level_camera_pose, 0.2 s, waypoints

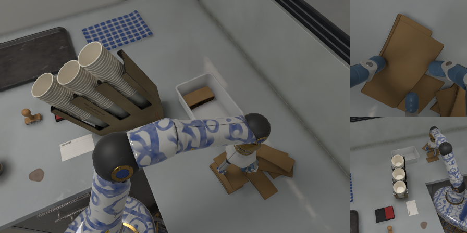R 177 753 263, -1 100 -1, 86 1 50, 56, tips 0 -41 147, 28 20 146, -26 20 145. Base. Camera 831, -2 86 52, 100 3 0
R544688316499600499586501550056t500500500i500500500m500500500 B500500500

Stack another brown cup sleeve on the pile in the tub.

R537677334498600501562501578042t500513497i493491497m505492497
